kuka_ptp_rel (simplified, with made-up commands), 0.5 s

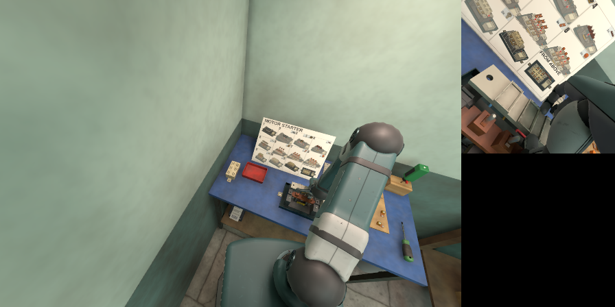R joints 28 57 120 -34 -10, 483 -212 87, -4 -10 -99, 94 -33 -1, 21, tips 17 22 107, 18 71 108, 6 45 63. Torso joints 811. Base. Camera 16 180 956, 62 6 -78, 9 -100 0

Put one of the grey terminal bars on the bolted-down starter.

PTP_REL {A1 -0.08, A2 1.96, A3 -1.78, A4 0.91, A5 0.03}
GRIP(5.4)
SET_thumb({thumb_x 0.3, thumb_y 0.0, thumb_z -1.0})
